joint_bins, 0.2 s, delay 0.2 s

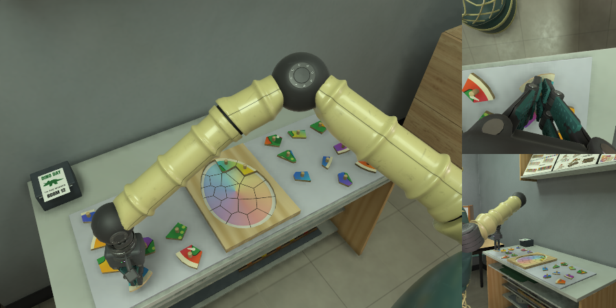R joints 114 -5 56 85 -59 -60 -68, 698 250 69, 0 0 -100, 63 78 0, 4. Torso joints 520. Camera 215 369 944, 50 -48 -72, -71 -70 -2

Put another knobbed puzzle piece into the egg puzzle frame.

138 138 114 135 139 136 184 2 129
